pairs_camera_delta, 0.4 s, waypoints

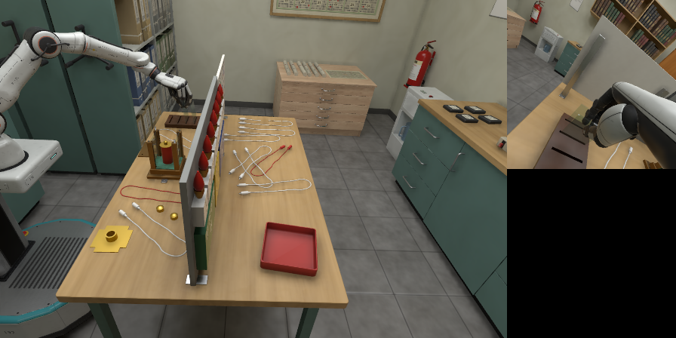R -375 -350 1578, 20 80 56, 98 -13 -16, 0, tips 21 55 176, 34 74 178, 9 77 178, -15 61 79, -31 60 72. Base. Camera 753, 6 -82 -57

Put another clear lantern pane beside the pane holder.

position x=+1 y=+7 z=+5 thumb thumb_x=+3 thumb_y=+14 thumb_z=-4 index index_x=-2 index_y=-8 index_z=-3 middle middle_x=-1 middle_y=-6 middle_z=-3 ring ring_x=+0 ring_y=+0 ring_z=+0 little little_x=+1 little_y=+0 little_z=+0 | base forward=+0 left=+0 turn_left=+0.0
